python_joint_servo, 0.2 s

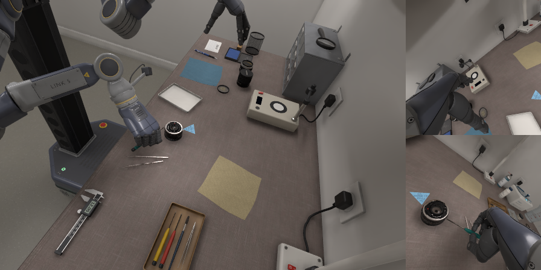R joints 61 59 -93 113 25 -86 69, 476 -230 53, 1 0 -100, 94 -34 1, 0, tips 18 36 106, 20 55 108, 7 43 69, -10 41 62, -22 40 56. L joints -44 80 45 82 -54 -97 -20, 585 93 287, 0 0 -100, -100 0 0, 96, tips 15 12 123, 21 -106 124, 4 -106 125, -13 -107 122, -28 -104 102. Torso joints 535. Camera 685 -605 596, -8 65 -75, 94 30 16
right.servo_j([1.057, 1.028, -1.625, 1.981, 0.431, -1.505, 1.206])
right.gripper.move(0.000)
right.move_thumb(0.018, 0.036, 0.106)
right.move_index(0.020, 0.055, 0.108)
right.move_middle(0.007, 0.043, 0.069)
right.move_ring(-0.010, 0.041, 0.062)
right.move_little(-0.022, 0.040, 0.056)
left.servo_j([-0.775, 1.403, 0.793, 1.437, -0.948, -1.697, -0.341])
left.gripper.move(0.096)
left.move_thumb(0.015, 0.012, 0.123)
left.move_index(0.021, -0.106, 0.124)
left.move_middle(0.004, -0.106, 0.125)
left.move_ring(-0.013, -0.107, 0.122)
left.move_little(-0.028, -0.104, 0.102)
torso.move(0.535)

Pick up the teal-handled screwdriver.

right.servo_j([1.040, 1.063, -1.587, 1.997, 0.476, -1.539, 1.207])
right.move_thumb(0.019, 0.045, 0.102)
right.move_index(0.021, 0.046, 0.103)
right.move_middle(0.007, 0.044, 0.068)
right.move_ring(-0.010, 0.041, 0.061)
right.move_little(-0.022, 0.040, 0.055)
